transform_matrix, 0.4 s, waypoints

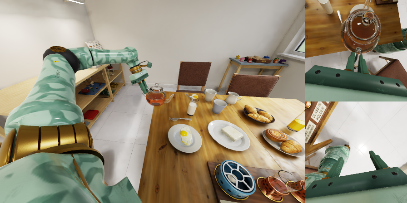R 359 -397 234, 0 0 -100, 12 -99 0, 78. L 482 491 251, 13 -41 -90, -95 -32 1, 10. Base. Head 48 36. Camera 158 70 564, 54 60 -59, 74 -67 0
right matrix: 0.993 0.120 0.004 0.359 0.120 -0.993 0.002 -0.397 0.005 -0.001 -1.000 0.234; gripper: 0.078
left matrix: 0.297 -0.946 0.130 0.482 -0.853 -0.324 -0.409 0.491 0.429 0.011 -0.903 0.251; gripper: 0.010
base: 0.000 0.000 0.000
head: 0.839 0.628

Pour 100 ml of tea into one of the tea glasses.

right matrix: 0.993 0.120 0.007 0.358 0.120 -0.993 0.006 -0.400 0.007 -0.005 -1.000 0.234
left matrix: 0.295 -0.946 0.136 0.480 -0.845 -0.324 -0.425 0.487 0.446 0.010 -0.895 0.256; gripper: 0.000
base: -0.020 -0.056 -0.079
